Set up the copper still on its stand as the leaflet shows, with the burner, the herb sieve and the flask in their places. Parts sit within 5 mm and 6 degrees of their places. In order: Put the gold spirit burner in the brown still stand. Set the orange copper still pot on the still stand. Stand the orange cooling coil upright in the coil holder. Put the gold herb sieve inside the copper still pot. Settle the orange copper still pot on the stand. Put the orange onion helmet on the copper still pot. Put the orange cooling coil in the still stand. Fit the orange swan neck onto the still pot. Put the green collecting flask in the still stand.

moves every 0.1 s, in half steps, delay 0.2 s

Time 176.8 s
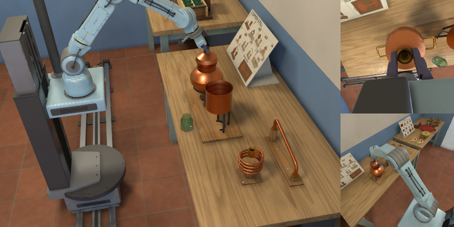C538 R530726654550586508515500401029e430650656

hold
hold
hold
R500500500500500500513
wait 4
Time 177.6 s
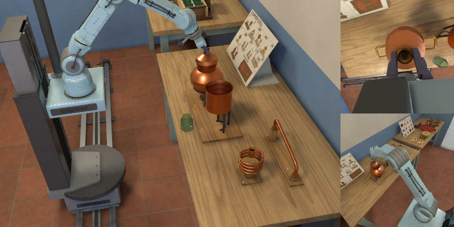C538 R530727653550586508515500401029e430650656

hold
hold
hold
R498500501
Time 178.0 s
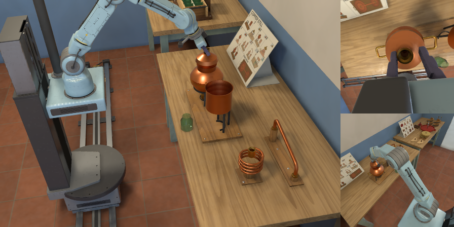C538 R530727653550586508515500401043e430650656

R500498506
R500488506
R500472503
R500456500
R500444500
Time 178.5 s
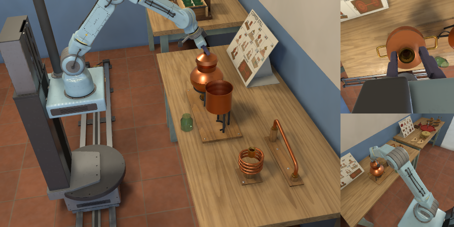C538 R530725654550586508515500401043e429650657

R500446500
R500456500
R501472502
hold
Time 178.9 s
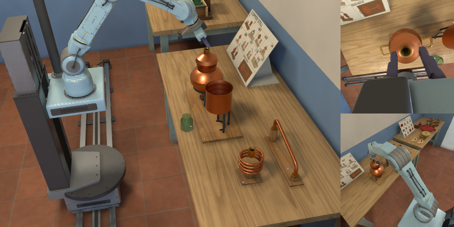C538 R530714654551586508515500401043e426647657

R500498500
hold
hold
B500497500
B500489500
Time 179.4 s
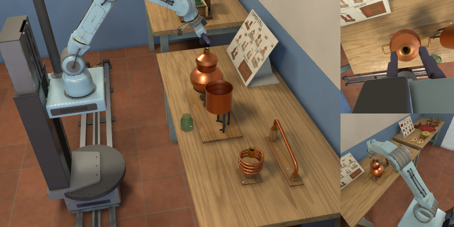C538 R530712654550586508515500401043e426647657

B500479500
B500468500
B499459500
B499450500
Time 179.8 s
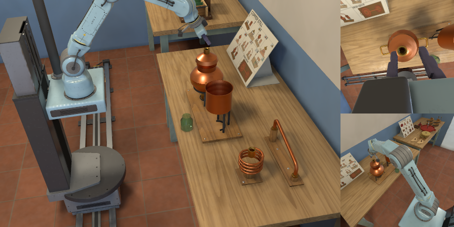C538 R531712648550586508515500401043e427647649

B500443500
B500440500
B499438500
B499436500
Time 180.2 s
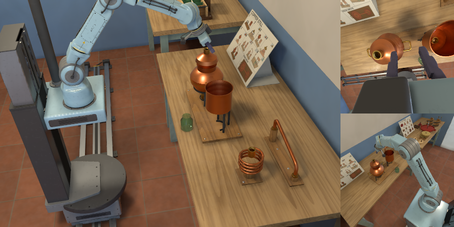C538 R535712626550586508515500401043e431647625

B500438500
B500440500
B499446500
B499451500
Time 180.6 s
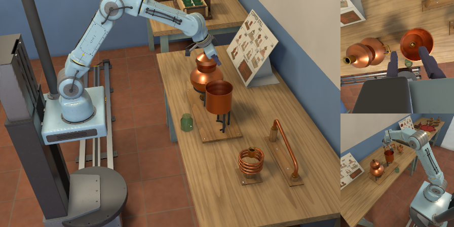C538 R539712599550586508515500401043e435647598

B500461500
B500470500
B500480500
B500491500
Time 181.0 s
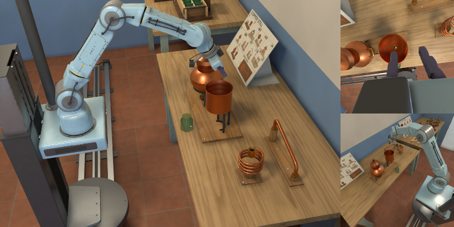C538 R542712579550586508515500401043e438647580

hold
hold
hold
hold
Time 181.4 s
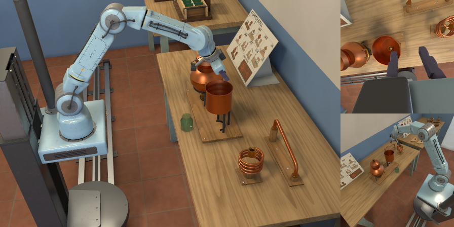C538 R543712576550586508515500401043e438647578

hold
R507512484
R514526464500500500503
R522542445
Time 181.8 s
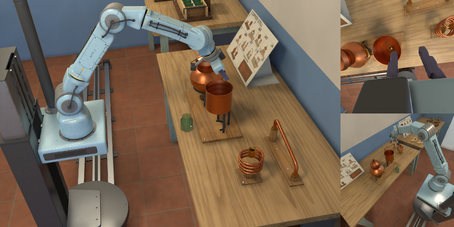C538 R543712575550586508515500401043e439648578

R524550433
R528554424
R530556420
R529556423
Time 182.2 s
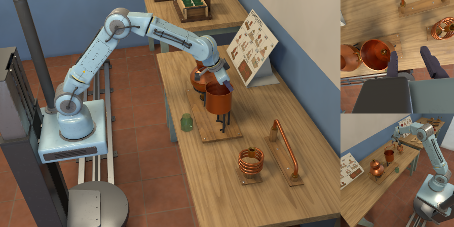C538 R548721563550586508515500401046e447653570

R530558420500500500503
R529556423
R530558420500500500504
R529556423
